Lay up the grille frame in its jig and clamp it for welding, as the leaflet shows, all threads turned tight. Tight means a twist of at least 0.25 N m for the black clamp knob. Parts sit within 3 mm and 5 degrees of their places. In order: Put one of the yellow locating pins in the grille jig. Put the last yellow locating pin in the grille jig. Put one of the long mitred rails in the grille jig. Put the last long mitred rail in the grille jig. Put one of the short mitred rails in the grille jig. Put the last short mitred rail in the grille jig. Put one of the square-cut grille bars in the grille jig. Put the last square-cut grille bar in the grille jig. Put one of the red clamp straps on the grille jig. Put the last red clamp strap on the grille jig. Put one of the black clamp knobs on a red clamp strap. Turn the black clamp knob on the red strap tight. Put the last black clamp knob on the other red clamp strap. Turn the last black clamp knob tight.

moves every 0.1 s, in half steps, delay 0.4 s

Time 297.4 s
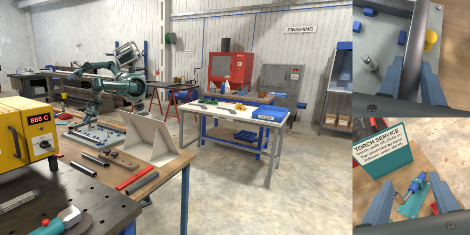C516 R253562742433553448439500579049e325534837 L316641660460573445419500559025e359557632

L497504494498500500500
L498504498496500502500
L500506500496500504500
L500506500493500505500e496514502
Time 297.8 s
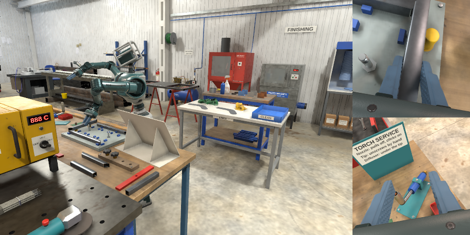C516 R253562742433553448439500579049e325534837 L315643660460573445419500559025e359558633

L500506500
L502508502496500502500e498522500
L502510502e500526498
L502510502e500518498
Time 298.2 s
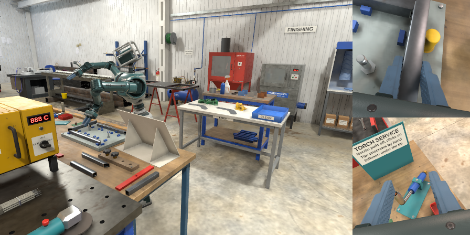C516 R252562742433553448439500579049e325534837 L315644659459571443419500559025e358560633

L500508502500500502500e498508502
L500508500e498508504
L502512500e498510504
L502510500e498508504
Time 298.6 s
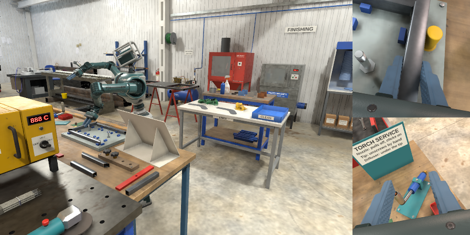C516 R253562742433553448439500579049e325534837 L315647659458569441419501559025e358564633

L500506500e498504504
L500504500
hold
hold
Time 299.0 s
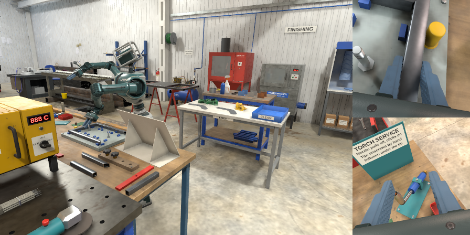C516 R252562742433553448439500579049e325534837 L315649659457569441419500559025e358566633

L500504500498500500511
L500502500
hold
hold
hold
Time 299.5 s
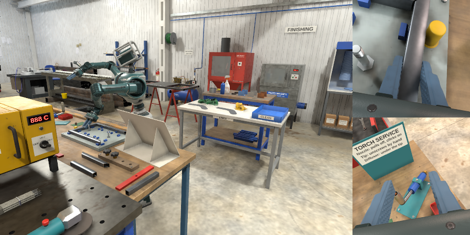C516 R253562742433553448439499579049e325534837 L315649660457569441419500559025e357567633

hold
L500474500
L502444498502498500500
L506416485502494500500
L512404465502486498500e535432472
L523420434502472498500
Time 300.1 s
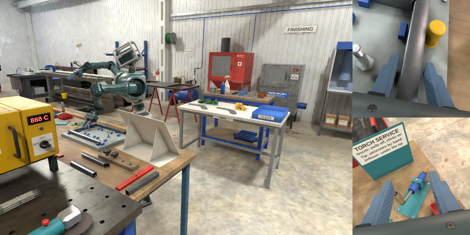C516 R253562742433553448439500579049e325534837 L315649660457568441419501559036e357566633

L535448405502460498503
L543478386502454498500
L543496382504452498500e564498451
L545508382504450498500e559504458
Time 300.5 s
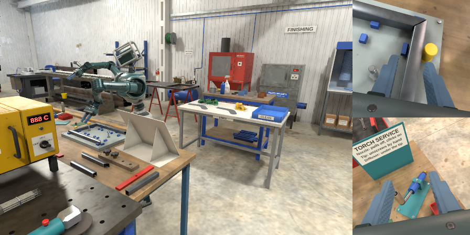C516 R253562742433553448439500579049e325534837 L317633656461569439416500555036e362556629

L545512384502450500500e554512464
L545514384502452500500e554514468
L545514386504452500503e549512473
L543512386504452500500
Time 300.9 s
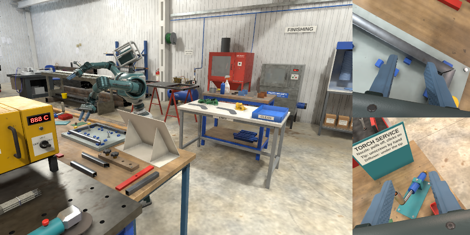C516 R253562742433553448439500579049e325534837 L325627633483571432403501525039e376552618

L542512388504452500504
L542514388504452500500
L542514390502452502500
L542514390502452502500
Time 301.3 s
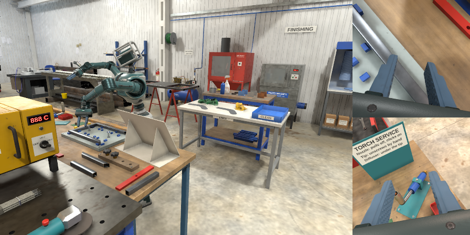C516 R253562742433553448439500579049e325534837 L334629608508573432401500488039e388555611

L540514392502452502500e494516501
L538512395502454502500
L533510403502458502503
L527510422502466504500
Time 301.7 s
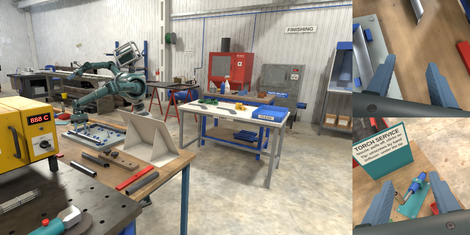C516 R253562742433553448439500579049e325534837 L344632583531575441412501453043e394559607

L518506446500476502500
L507502473500488500500
L501500492
hold
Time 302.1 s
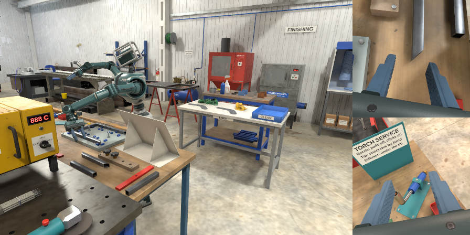C516 R253562742433553448439500579049e325534837 L352635560549576457433501426046e391564608

hold
hold
hold
L522506482496500496500
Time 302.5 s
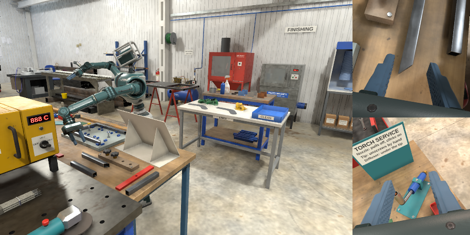C516 R252562742433553448439500579049e325534837 L355636553553577464442501418046e386569610

L548512465493500491500
L576518448489500487500
L589524437486502482500
L594538434486502482500
L581548442488500485500
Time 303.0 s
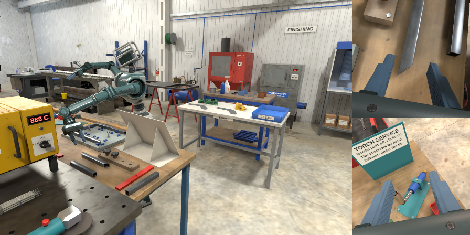C516 R252562742433553448439500579049e325534837 L356636551553576462442501419046e387569610

L550552465493500491500
L515550488496502496500
L500538498
L498528500
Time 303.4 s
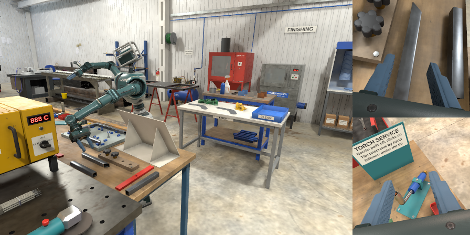C516 R253562742433553448439500579049e325534837 L374642539561565456441500419046e392574608

hold
hold
hold
L500500500
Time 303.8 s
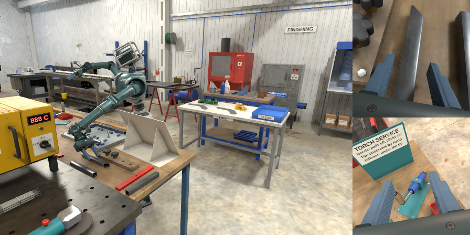C516 R253562742433553448439500579049e325534837 L381652534564561453441500419046e389584611

L500502500500500500460
L500502500500500500460
L500500502500500500460
L500498502500500500464
hold
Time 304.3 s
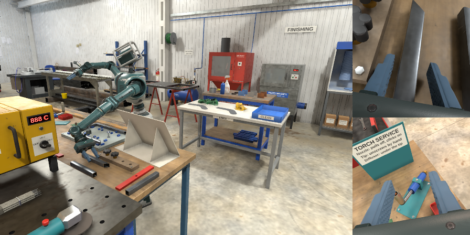C516 R253562742433553448439500579049e325534837 L381654534564561453441500419046e388586612

hold
hold
hold
hold
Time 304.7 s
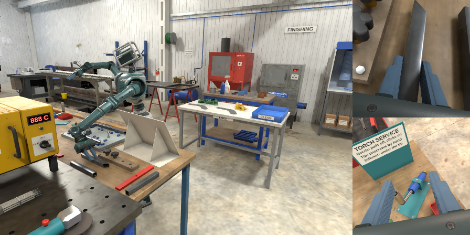C516 R253562742433553448439500579049e325534837 L381654534564561453441500419025e389586611

hold
L498496498
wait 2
L500498502500500500500
hold
L500494500
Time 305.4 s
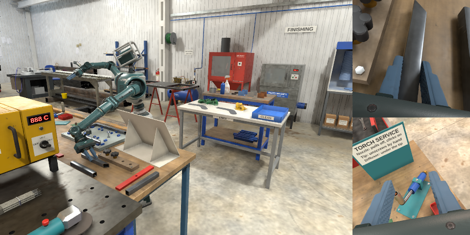C516 R253562742433553448439499579049e325534837 L381654534564561453441500419024e388586612

L500470500
L500442502
L493410513500504500500e556430468
L483396528502508500500e568426471
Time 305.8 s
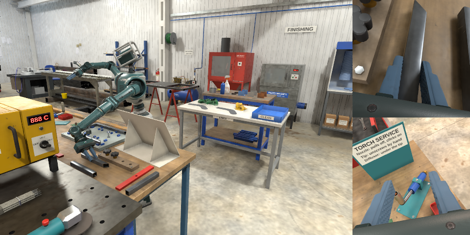C516 R253562742433553448439499579049e325534837 L381654534564561453441500419024e389586611

L468406549500516500500
L456428570500524500500
L444450586500530500500
L437466596500532498500
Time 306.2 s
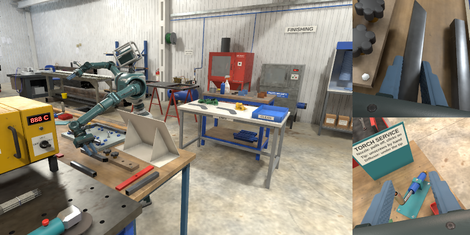C516 R252562742433553448439499579049e325534837 L380643535564561453440500420024e395576607

L432480603500534498500
L430490607500534500500
L430494607500536500500e475486505
L428494607500536498500e459484510
